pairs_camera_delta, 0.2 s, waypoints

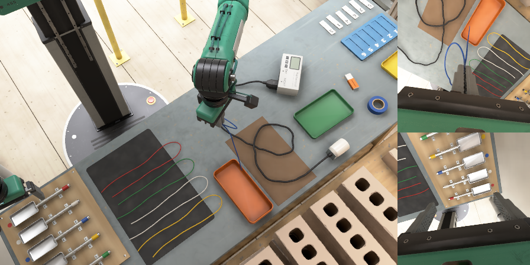R -458 187 1035, 4 41 91, -89 44 -16, 110. L 53 -30 1074, 11 45 88, -52 78 -33, 2. Base. Camera 1252, -4 -41 -91

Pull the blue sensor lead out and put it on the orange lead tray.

R: position x=+0 y=+0 z=+0 rotation rx=-0.1 ry=+0.0 rz=+0.0 | L: position x=+0 y=+0 z=+0 rotation rx=-0.1 ry=+0.1 rz=+0.1 grip=-2 | base forward=+0 left=+0 turn_left=+0.0
